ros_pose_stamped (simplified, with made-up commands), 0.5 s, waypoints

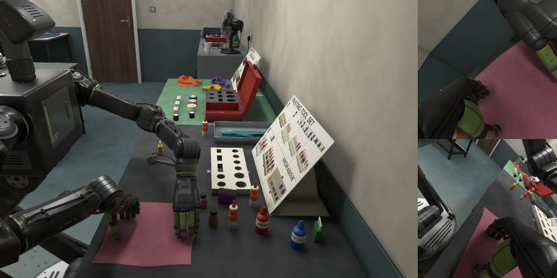R 297 -175 15, 1 2 -100, 0 100 2, 66, tips 15 6 124, 21 87 125, 4 87 125, -13 88 122, -28 90 109. L 476 -169 15, 3 -1 -100, 0 100 -1, 66, tips 15 -6 124, 21 -87 125, 4 -87 125, -12 -88 122, -27 -89 109. Base. Camera 537 -832 620, 1 90 -44, 100 -1 2
right_pose: {position: {x: 0.2975, y: -0.1748, z: 0.0150}, orientation: {x: 0.001, y: 1.000, z: 0.009, w: 0.004}}
right_gripper: {position: 0.0657}
right_thumb: {thumb_x: 0.0150, thumb_y: 0.0062, thumb_z: 0.1241}
right_index: {index_x: 0.0211, index_y: 0.0871, index_z: 0.1251}
right_middle: {middle_x: 0.0040, middle_y: 0.0866, middle_z: 0.1254}
right_ring: {ring_x: -0.0127, ring_y: 0.0876, ring_z: 0.1220}
right_little: {little_x: -0.0275, little_y: 0.0897, little_z: 0.1089}
left_pose: {position: {x: 0.4758, y: -0.1686, z: 0.0147}, orientation: {x: -0.002, y: 1.000, z: -0.004, w: 0.015}}
left_gripper: {position: 0.0658}
left_thumb: {thumb_x: 0.0145, thumb_y: -0.0063, thumb_z: 0.1243}
left_index: {index_x: 0.0212, index_y: -0.0870, index_z: 0.1253}
left_middle: {middle_x: 0.0037, middle_y: -0.0873, middle_z: 0.1252}
left_ring: {ring_x: -0.0125, ring_y: -0.0878, ring_z: 0.1217}
left_little: {little_x: -0.0272, little_y: -0.0894, little_z: 0.1091}
base: {forward: 0.0000, left: 0.0000, turn_left: 0.000}

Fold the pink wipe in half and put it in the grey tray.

right_pose: {position: {x: 0.2973, y: -0.1766, z: 0.0127}, orientation: {x: 0.001, y: 1.000, z: 0.010, w: 0.003}}
right_gripper: {position: 0.0448}
right_thumb: {thumb_x: 0.0160, thumb_y: 0.0221, thumb_z: 0.1231}
right_index: {index_x: 0.0211, index_y: 0.0786, index_z: 0.1251}
right_middle: {middle_x: 0.0041, middle_y: 0.0820, middle_z: 0.1243}
right_ring: {ring_x: -0.0127, ring_y: 0.0806, ring_z: 0.1220}
right_little: {little_x: -0.0275, little_y: 0.0827, little_z: 0.1089}
left_pose: {position: {x: 0.4757, y: -0.1676, z: 0.0114}, orientation: {x: -0.002, y: 1.000, z: -0.002, w: 0.014}}
left_gripper: {position: 0.0462}
left_thumb: {thumb_x: 0.0155, thumb_y: -0.0212, thumb_z: 0.1238}
left_index: {index_x: 0.0212, index_y: -0.0791, index_z: 0.1253}
left_middle: {middle_x: 0.0037, middle_y: -0.0831, middle_z: 0.1251}
left_ring: {ring_x: -0.0125, ring_y: -0.0818, ring_z: 0.1217}
left_little: {little_x: -0.0272, little_y: -0.0834, little_z: 0.1091}
base: {forward: 0.0000, left: 0.0001, turn_left: 0.000}
